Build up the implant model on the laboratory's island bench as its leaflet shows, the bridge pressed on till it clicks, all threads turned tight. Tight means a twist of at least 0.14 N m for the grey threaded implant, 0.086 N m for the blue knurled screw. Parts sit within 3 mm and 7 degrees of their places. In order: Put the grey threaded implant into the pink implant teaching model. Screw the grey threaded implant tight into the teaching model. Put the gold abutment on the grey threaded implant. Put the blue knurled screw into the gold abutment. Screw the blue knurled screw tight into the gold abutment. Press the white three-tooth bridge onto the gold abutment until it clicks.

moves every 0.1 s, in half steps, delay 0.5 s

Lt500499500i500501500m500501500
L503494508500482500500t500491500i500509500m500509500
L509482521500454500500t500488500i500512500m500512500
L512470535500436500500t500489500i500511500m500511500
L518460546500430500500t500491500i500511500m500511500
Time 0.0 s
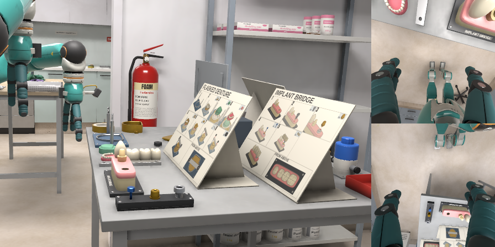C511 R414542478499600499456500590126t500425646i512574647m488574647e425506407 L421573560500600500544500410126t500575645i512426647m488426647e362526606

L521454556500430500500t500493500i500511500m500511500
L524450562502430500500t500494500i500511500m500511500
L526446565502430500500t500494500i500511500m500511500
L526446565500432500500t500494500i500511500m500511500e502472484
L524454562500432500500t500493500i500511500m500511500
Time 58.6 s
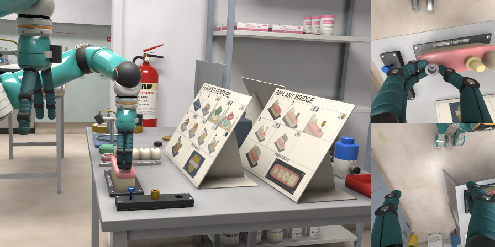C511 R437542439499600500491500600126t500425646i512574647m488574647e422506368 L465585525500600500506500600019t500518645i512482646m488482646e424520588

L502500498500608500500
L502500498500608500500
L502500498500608500500e504508500
L500500498500608500500
L500500498500608500500
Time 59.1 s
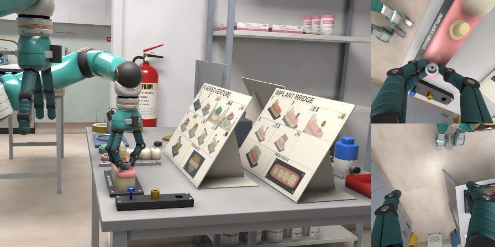C511 R437542439499600500491500600126t500425646i512574647m488574647e422506368 L466585525500600500585500553019t500518645i512482646m488483647e425523588

L500500498500608500500
L500500498500608500500e502508502
L498500498500608500500
L498500498500610500500
L498500498500610500500
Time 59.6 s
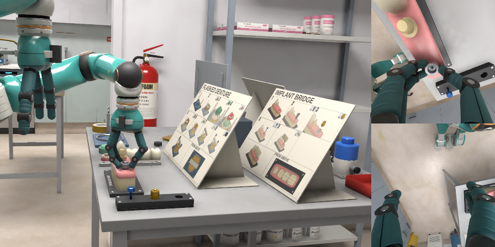C511 R437542439499600500491500600126t500425646i512574647m488574647e422506368 L466585525500600500590500457019t500518645i512482646m488482647e427527588

L498500500500608500500e502510502
L498500500498608500500
L498500500500606500500
L498500500500608500500e500506502
L498500500500610502500
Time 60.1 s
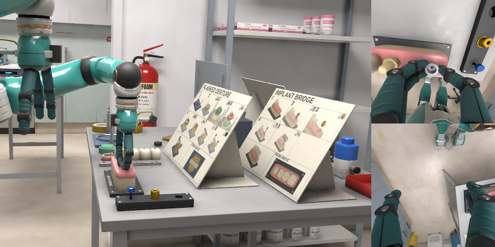C511 R437542439499600500491500600126t500425646i512574647m488574647e422506368 L465585524500600500502500400019t500518645i512482646m488482647e428530589

L498500500500608502500
L500500502500608500500
L500500502500610500500
L500500502500610500500e500508502
L500500502500608502500
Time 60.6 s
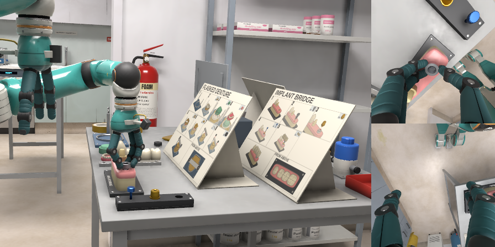C511 R437542439499600500491500600126t500425646i512574647m488574647e422506368 L465585524500600500423500436019t500518645i512482646m488482647e428532589

L500500502500604502500
L500500502500592500500
L500500502500574500500e498502502
L500500500500544500500
hold
